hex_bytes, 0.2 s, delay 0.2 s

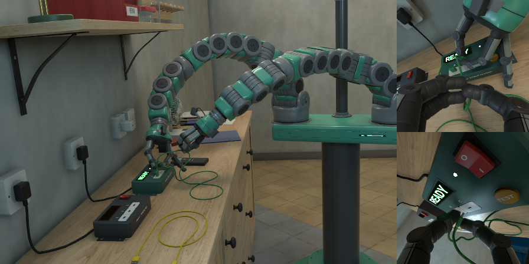R -166 413 1373, -1 71 -71, 83 40 38, 48, tips 0 -13 149, 12 103 128, -12 2 144. L -84 364 1363, -78 62 -8, 29 47 84, 0, tips 0 7 130, 12 -3 130, -12 -2 132. Camera 1279, -2 22 98, 100 8 0

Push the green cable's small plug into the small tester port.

800800800800800800A778008397CC8008008008008728428188127FD800800800FFF800800800800800800800800800
